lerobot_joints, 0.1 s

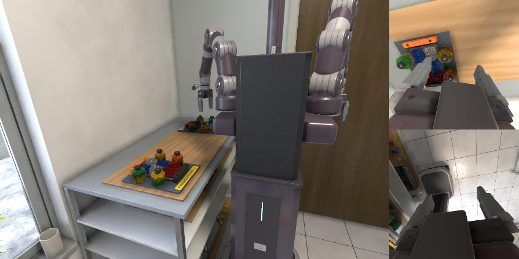R joints 20 15 12 135 0 18 -20, 307 -277 191, 0 0 -100, 0 -100 0, 94. L joints 36 18 32 90 0 39 -146, 383 419 199, 1 0 -100, -94 35 0, 94. Torso joints 779. Base. Camera -877 -32 494, 87 38 -31, 38 -92 -5
{"right_j1.pos": 19.8, "right_j2.pos": 14.8, "right_j3.pos": 12.3, "right_j4.pos": 134.7, "right_j5.pos": -0.1, "right_j6.pos": 18.2, "right_j7.pos": -19.8, "right_grip.pos": 100, "left_j1.pos": 35.5, "left_j2.pos": 18.1, "left_j3.pos": 31.9, "left_j4.pos": 90.2, "left_j5.pos": 0.0, "left_j6.pos": 39.3, "left_j7.pos": -146.2, "left_grip.pos": 100, "t1.pos": 778.8, "forward.pos": 0.0, "left.pos": 0.0, "turn_left.pos": 0.0}

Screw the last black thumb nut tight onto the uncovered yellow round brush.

{"right_j1.pos": 19.9, "right_j2.pos": 14.8, "right_j3.pos": 12.3, "right_j4.pos": 134.7, "right_j5.pos": 0.1, "right_j6.pos": 18.2, "right_j7.pos": -19.9, "right_grip.pos": 100, "left_j1.pos": 35.5, "left_j2.pos": 10.3, "left_j3.pos": 34.0, "left_j4.pos": 98.3, "left_j5.pos": 0.0, "left_j6.pos": 37.4, "left_j7.pos": -146.1, "left_grip.pos": 100, "t1.pos": 778.7, "forward.pos": -0.1, "left.pos": 0.0, "turn_left.pos": 0.0}
